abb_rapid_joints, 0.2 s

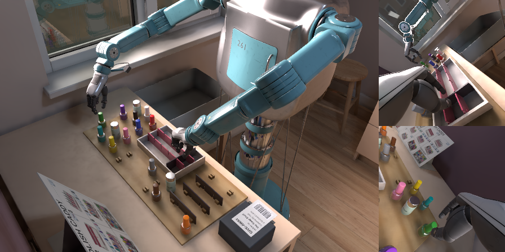R joints 32 50 -32 81 64 -48 -14, 537 -369 105, 5 2 -100, 92 39 5, 17, tips 15 24 125, 15 69 126, 7 43 74. L joints 93 11 -140 88 25 5 61, 415 -7 72, 3 -8 -100, -10 99 -8, 7, tips 15 -31 125, 15 -63 126, 6 -43 69. Torso joints 397. Base. Camera 947 677 922, -49 -59 -64, -78 63 1
T_ROB_R: MoveAbsJ [31.9,50.3,-32.5,80.7,64.4,-47.5,-14.0], vmax, fine, tool0;
T_ROB_R: g_MoveTo 16.6;
T_ROB_R: Set_thumb [14.7,24.3,124.7];
T_ROB_R: Set_index [14.8,68.8,126.0];
T_ROB_R: Set_middle [6.6,43.1,74.0];
T_ROB_L: MoveAbsJ [93.1,11.0,-140.2,87.5,24.6,5.1,60.6], vmax, fine, tool0;
T_ROB_L: g_MoveTo 6.7;
T_ROB_L: Set_thumb [14.7,-31.4,124.8];
T_ROB_L: Set_index [15.2,-62.6,125.6];
T_ROB_L: Set_middle [6.4,-43.4,68.6];
Set_torso [396.5];
Set_base [0.0,0.0,0.0];

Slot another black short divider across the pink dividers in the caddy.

T_ROB_R: MoveAbsJ [31.9,50.3,-32.5,80.9,64.3,-47.6,-13.8], vmax, fine, tool0;
T_ROB_R: g_MoveTo 16.3;
T_ROB_R: Set_thumb [14.8,24.2,124.8];
T_ROB_R: Set_index [15.0,68.0,126.0];
T_ROB_R: Set_middle [6.6,43.2,74.3];
T_ROB_L: MoveAbsJ [92.6,16.6,-136.4,93.5,25.4,-3.3,61.0], vmax, fine, tool0;
T_ROB_L: g_MoveTo 7.2;
T_ROB_L: Set_thumb [14.9,-30.9,124.8];
T_ROB_L: Set_index [15.0,-63.1,125.6];
T_ROB_L: Set_middle [6.3,-43.8,70.5];
Set_base [-0.1,0.1,0.0];
